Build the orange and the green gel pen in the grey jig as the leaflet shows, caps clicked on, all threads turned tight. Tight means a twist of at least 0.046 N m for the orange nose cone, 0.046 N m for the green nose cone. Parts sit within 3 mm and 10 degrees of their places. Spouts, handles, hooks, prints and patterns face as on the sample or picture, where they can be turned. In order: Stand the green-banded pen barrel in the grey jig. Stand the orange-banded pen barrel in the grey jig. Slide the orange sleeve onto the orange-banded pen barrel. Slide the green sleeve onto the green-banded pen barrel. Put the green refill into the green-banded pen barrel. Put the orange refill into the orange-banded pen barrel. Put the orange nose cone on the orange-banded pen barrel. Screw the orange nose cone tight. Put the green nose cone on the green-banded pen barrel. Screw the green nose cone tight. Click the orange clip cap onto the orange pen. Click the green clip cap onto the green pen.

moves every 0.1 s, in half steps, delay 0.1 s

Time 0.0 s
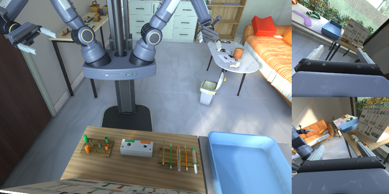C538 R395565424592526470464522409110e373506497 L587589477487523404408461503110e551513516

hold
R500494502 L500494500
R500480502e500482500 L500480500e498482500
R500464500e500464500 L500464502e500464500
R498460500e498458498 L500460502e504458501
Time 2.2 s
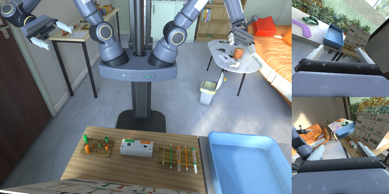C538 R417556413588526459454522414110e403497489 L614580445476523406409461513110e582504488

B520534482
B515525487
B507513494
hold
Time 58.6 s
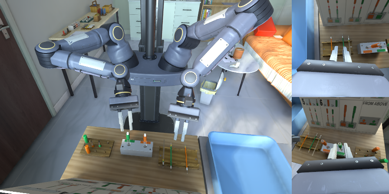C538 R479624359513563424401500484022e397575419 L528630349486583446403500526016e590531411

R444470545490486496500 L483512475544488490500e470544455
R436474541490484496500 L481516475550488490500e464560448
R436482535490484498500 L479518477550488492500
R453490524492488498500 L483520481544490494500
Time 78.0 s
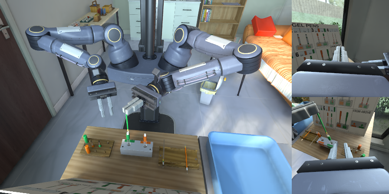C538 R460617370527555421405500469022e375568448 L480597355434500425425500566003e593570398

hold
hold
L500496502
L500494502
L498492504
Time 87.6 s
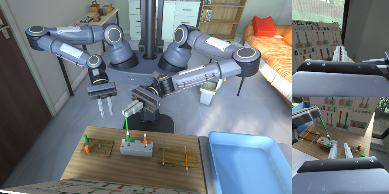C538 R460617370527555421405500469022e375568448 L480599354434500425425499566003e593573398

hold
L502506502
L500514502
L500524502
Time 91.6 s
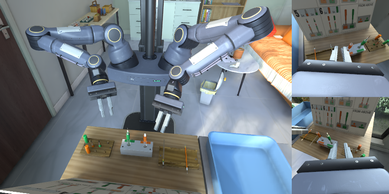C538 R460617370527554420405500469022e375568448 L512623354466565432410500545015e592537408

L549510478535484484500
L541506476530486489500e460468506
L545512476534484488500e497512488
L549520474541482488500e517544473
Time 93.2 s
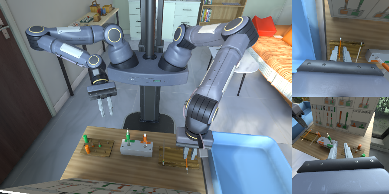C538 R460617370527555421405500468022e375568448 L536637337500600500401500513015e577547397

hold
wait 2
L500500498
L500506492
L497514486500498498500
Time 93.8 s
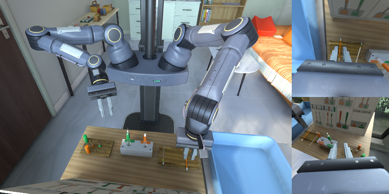C538 R460617370527555421405500469022e375568448 L536638337500600500401500513015e577547397

L497520482
L497524482
L499526486
L500526492
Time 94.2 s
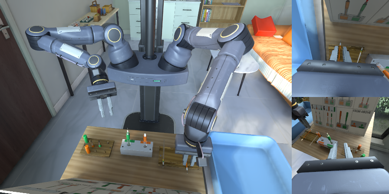C538 R460617370527555421405500469022e375568448 L536641334501600500401501512015e574552394

L500526498
L500522500
L502516500
L502510502
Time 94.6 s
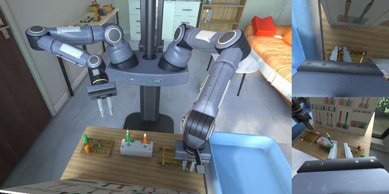C538 R460617370527555421405500469022e375568448 L535648332500600500401500512015e573556392

L502506502
L500502502
L500500502
hold
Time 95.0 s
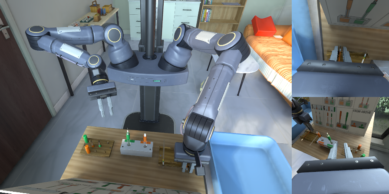C538 R460617370527555421405500468022e375568448 L535650332500600500401500512015e573557392

hold
L500498502500500500497
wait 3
L502498502500500500497
hold
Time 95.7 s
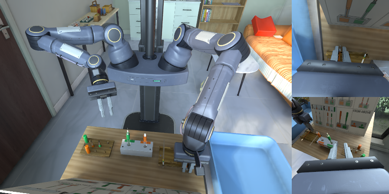C538 R460617370527555421405500469022e375568448 L535650332501600500401501512012e573557392

L502498502500500500497
hold
hold
hold
L500500502500500500497
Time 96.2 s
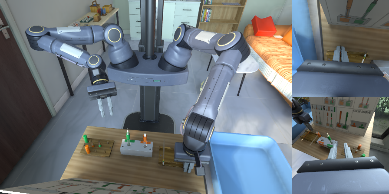C538 R460617370527555421405500468022e375568448 L535650332501600500401501512004e573557392

hold
hold
L500496502500500500507
L500490502
L500478502496500502500
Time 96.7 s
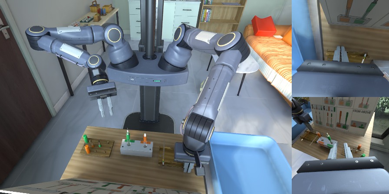C538 R460617370527555421405500468022e375568448 L535650332501600500401501512003e572557392

L498466502490500502500
L494450502480502503500
L488434503468502505500
L480422507458504506500
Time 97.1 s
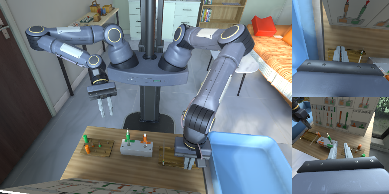C538 R460617370527555421405500468022e375568448 L535643332499600492401500513003e576550395

L474418511450506508500
L469420513448508508500
L467424518450508508500
L469436519456508510500
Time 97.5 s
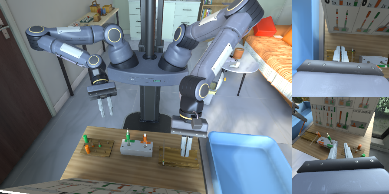C538 R460617370527555420405500468022e375568448 L529625333493590457401500517003e579529406

L471446521462508510500
L471452523464508508500
L471454523464510510500
L467450526460512512500
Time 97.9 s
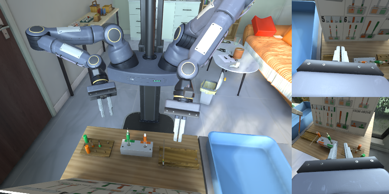C538 R460617370527555421405500468022e375568448 L523613338484572433403500523003e577518415

L461446528455514514500
L453444530453518516500
L449446532453524518500
L444448535453528520500
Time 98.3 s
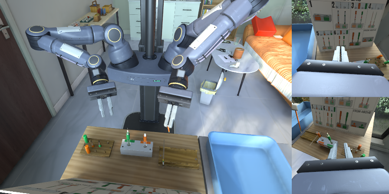C538 R460617370527555421405500468022e375568448 L515603343472550418405500532003e587524415

L441458531457532524500
L443472527463534522500
L453488520471532517500
L467498514479526513500
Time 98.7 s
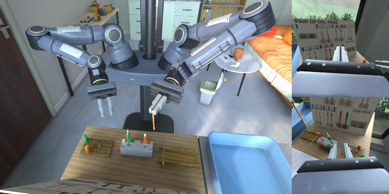C538 R460617370527555421405500468022e375568448 L501593351445513417416499555003e596540409

L482504509488516509500
L492508504494510504500
L496508502
L500506502
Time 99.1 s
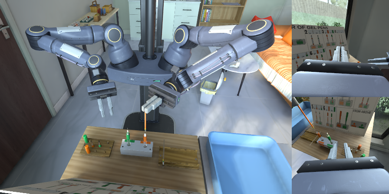C538 R460617370527555421405500468022e375568448 L496594353434500425425499566003e601552407

L500504502
hold
L500502502
hold
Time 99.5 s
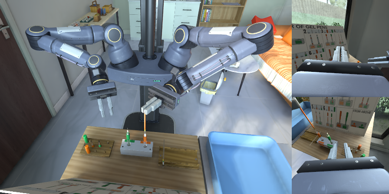C538 R460617370527555421405500468022e375568448 L496595353433500425425500567003e601553407

hold
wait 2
L502500500
L502502500
L500504500
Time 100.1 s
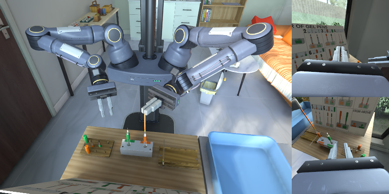C538 R460617370527555421405500468022e375568448 L496595353433500425425500567003e601554407

L500504500
L500504502
L502504502
L502506502
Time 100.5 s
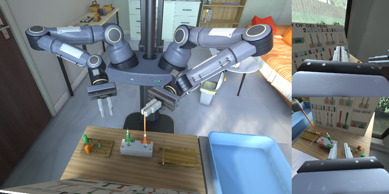C538 R460617370527555421405500469022e375568448 L496597352433500425425500567003e601555406

L500508502
L500506502
hold
hold
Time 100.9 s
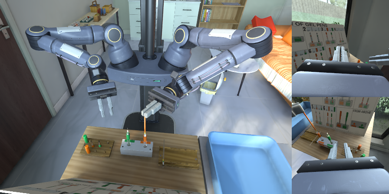C538 R460617370527555421405500468022e375568448 L496598352434500425425500566003e601557406

L500504502
L500512502
L500526502
L500538502e498530490
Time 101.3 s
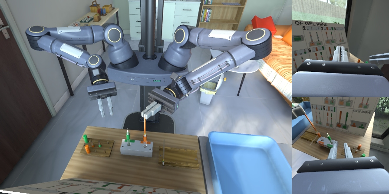C538 R460617370527555421405500468022e375568448 L496600352433500425425500567003e601558405

L500544502
L500544502
L502544502
L500542502
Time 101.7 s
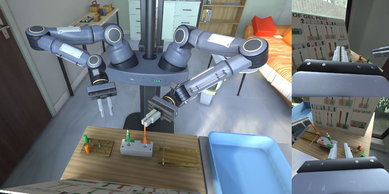C538 R460617370527555421405500469022e375568448 L496610352434500425425500566003e600566404

L500542502
L502538502
L502530502
L500520502
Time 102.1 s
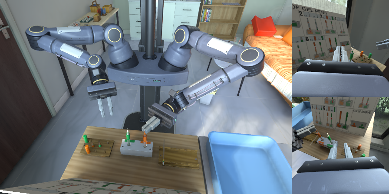C538 R460617370527555421405500469022e375568448 L496619352434500425425500566003e600575403

L500510502
L500506502
hold
L500500502
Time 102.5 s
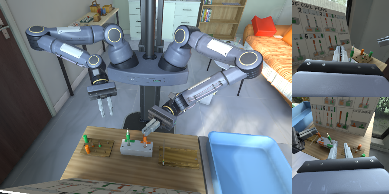C538 R460617370527555421405500468022e375568448 L496622352434500425425500566003e600578403

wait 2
L502498502500500500512
hold
L500498502
Le494496496
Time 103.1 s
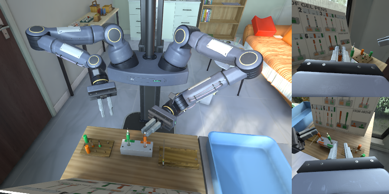C538 R460617370527555421405500468022e375568448 L496622352434500425425500566015e600578403

hold
hold
hold
hold
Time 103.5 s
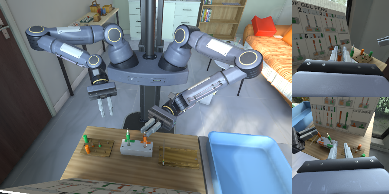C538 R460617370527555421405500469022e375568448 L496622352434500425425500566015e599578402

R498502500504498502497 L504498504
R496504498512494505500 L506496508
R494508496522490509500 L513496515500500498500
R490512496529486513500 L521494521502498496500
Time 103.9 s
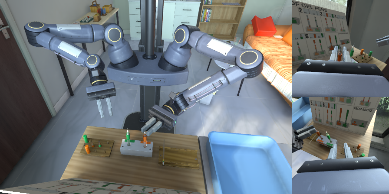C538 R460618369527560425406500466022e376563447 L497622353434500425425500566015e600577403

R488514495531482515500 L535494526510494494500
R486512495531482515500e555396483 L549496530516490489500
R484510491529480515500e543436482 L567498531523486483500
R484510491529476517500e525480479 L584500532533480476500
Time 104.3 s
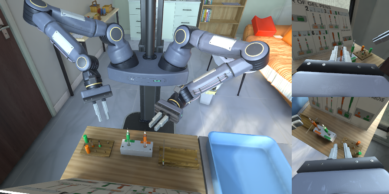C538 R457622368528578444411499454019e385540444 L506621359438511422422499562015e605570406

R484512493529468519500 L598504532539476472500
R484516495529462519500 L605506529543476472500
R484516495525456521500 L603506523543476476500e481360561
R482516495523452523500 L593504520539478480500e469378559
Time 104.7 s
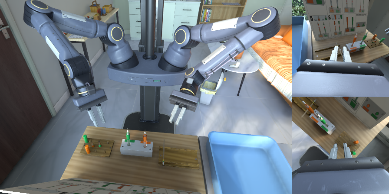C538 R453625365527591469426499433019e388541439 L528622365457546422412500548015e607543417

R480516493519450523500 L571502515529484485500
R480516491515446523500 L545500510518490491500
R479514489511444522500 L522500505510494496500
R481516489507444520500 L510500502
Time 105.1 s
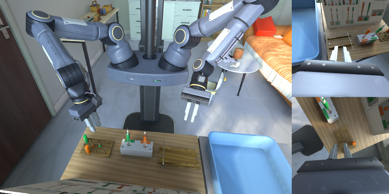C538 R448628363518598491457500410019e392548430 L541623368470563428407500538015e602524428

R481516489505442518500 L504498502
R484514491503442516500 L502498502
R486514491499442514500
R486518493497442512500
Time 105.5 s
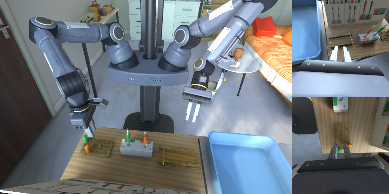C538 R444632360507600500500500400019e397553423 L542623368471564429407500537015e602522428

R490518494498448510500
R494516496498460506500
R498512498498472504500
R498508500500486502500
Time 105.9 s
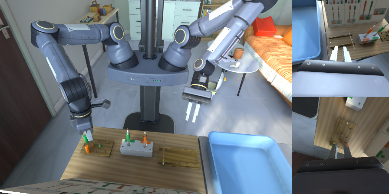C538 R443636359501600500535500406019e399555420 L542623368471564429407500537015e602522428

R498504500500494502500
hold
hold
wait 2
R502504504500498498500
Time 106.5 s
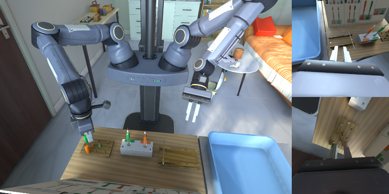C538 R442637358500600500540500408019e399556420 L542623368471564429407500537015e602522428

R502510504500494498500
R500518502498492500500
R500528502498490500500
R500532504500492500500
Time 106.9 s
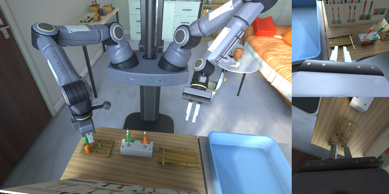C538 R443639358500600500543500410019e399557420 L542623368471564429407500537015e602522428

R498530502500494500500
R500526502
R500520502
R500512502
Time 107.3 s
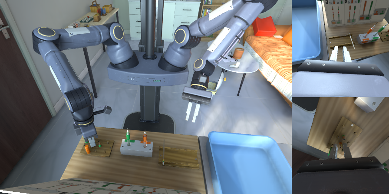C538 R443646359500600500547500412019e399561419 L542623368471564429407500537015e602522428

R500506502
R500502502
hold
hold
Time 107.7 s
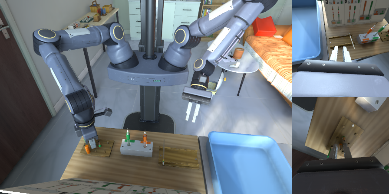C538 R443648359500600500547500412019e399563418 L542623368471564429407500537015e602522428

hold
R500498502500500500489
hold
hold
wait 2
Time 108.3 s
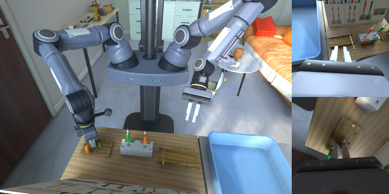C538 R443648359500600500547500412011e399563418 L542623368471564429407500537015e602522428

hold
R500498500500500500497
hold
R500498502
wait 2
R498496502
R500490502
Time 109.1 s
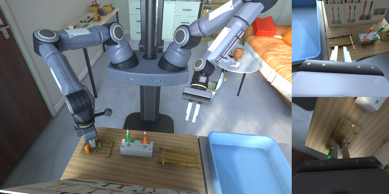C538 R443648359500600500547500412010e399563418 L542623368471564429407500537015e602522428

R502480502500496500500e498498502
R504468502500490500500
R512454501500478500500
R522442501500466500500
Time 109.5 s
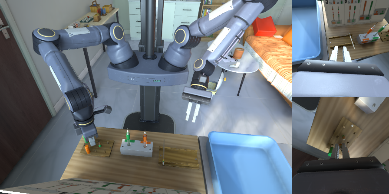C538 R443644359500600500550500414010e399561419 L542623368471564429407500537015e602522428

R534436498500452500500
R544434498500444500500
R556434495500440500500
R560440497500440500500
